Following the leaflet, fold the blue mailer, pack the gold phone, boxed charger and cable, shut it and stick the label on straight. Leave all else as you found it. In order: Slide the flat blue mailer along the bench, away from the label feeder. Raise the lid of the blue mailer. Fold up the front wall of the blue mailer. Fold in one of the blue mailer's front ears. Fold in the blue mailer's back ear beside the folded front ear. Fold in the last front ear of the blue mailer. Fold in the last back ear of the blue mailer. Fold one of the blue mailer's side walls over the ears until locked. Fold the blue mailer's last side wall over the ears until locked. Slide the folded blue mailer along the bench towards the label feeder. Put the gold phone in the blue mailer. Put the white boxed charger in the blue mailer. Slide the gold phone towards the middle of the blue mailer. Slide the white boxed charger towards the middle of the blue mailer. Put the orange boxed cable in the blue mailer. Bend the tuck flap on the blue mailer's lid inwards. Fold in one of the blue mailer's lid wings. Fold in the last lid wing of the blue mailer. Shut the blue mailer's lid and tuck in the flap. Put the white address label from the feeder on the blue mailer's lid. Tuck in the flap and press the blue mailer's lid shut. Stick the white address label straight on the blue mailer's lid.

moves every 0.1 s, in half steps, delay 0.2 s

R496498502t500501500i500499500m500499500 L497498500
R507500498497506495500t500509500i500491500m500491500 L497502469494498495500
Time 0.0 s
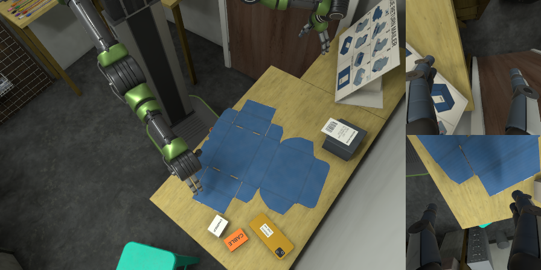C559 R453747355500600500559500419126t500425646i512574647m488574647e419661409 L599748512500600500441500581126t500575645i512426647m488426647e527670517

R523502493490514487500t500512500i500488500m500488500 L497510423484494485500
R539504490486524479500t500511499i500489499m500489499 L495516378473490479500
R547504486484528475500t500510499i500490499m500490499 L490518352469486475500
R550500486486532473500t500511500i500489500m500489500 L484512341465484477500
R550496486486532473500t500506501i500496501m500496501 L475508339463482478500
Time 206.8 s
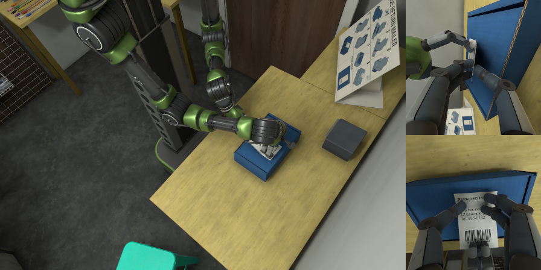C559 R537751380501600499433500426024t500481643i512524645m488519645e449710406 L520745393567544440468590530000t500508646i512493647m488492646e485719506

Rt500496502m500503501 Lt500508499i500492500m500492500
Ri500500502 L497496503t500509499
Rt500495502m500504501 L495498504t500507498m500497500
L494498505t500504498
Rt500494502 L491498508
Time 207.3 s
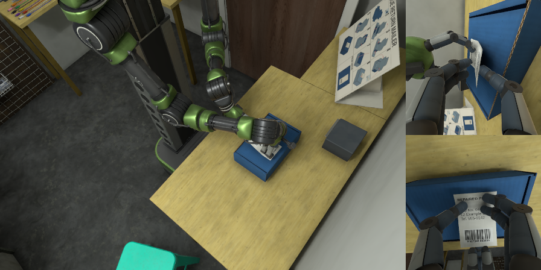C559 R537751380500600499433499426023t500481643i512524645m488519645e449710406 L520744393567544440468590530018t500520646i512485647m488484646e485719506

Ri500501502m500504502 L489498509t500498498
L488498510t500496498
L486498512t500494498
Rm500504501 L486498512t500493498
L486498515t500493498
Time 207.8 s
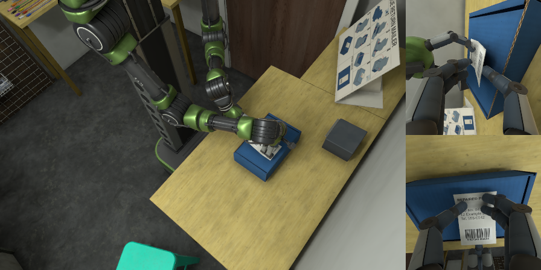C559 R537750380500600499433499426024t500480643i512523645m488520645e449710406 L520744394567543440468590529020t500522646i512484647m488484646e485719507

L488498513
Rm500503501 L486500512t500496499
L486500512
L486500512t500497500
hold
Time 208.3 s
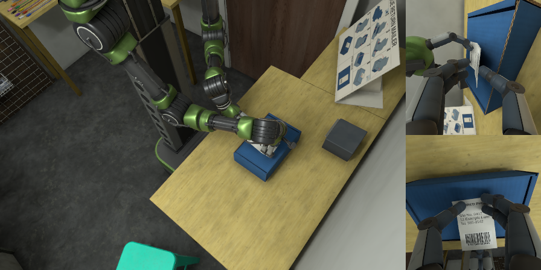C559 R537750380501600500433500425026t500478644i512521645m488522645e450710406 L518744396567544440468590530015t500517645i512484647m488484646e485719509

hold
hold
hold
hold
L500500497t500499500
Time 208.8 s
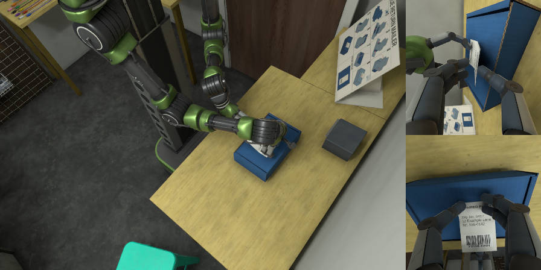C559 R537750380501600500433500425026t500478644i512521645m488522645e450710406 L516744397567544440468590530014t500515645i512484647m488484646e485719510

L502502496t500501500
L506504495
L506506495
Lt500501500
hold
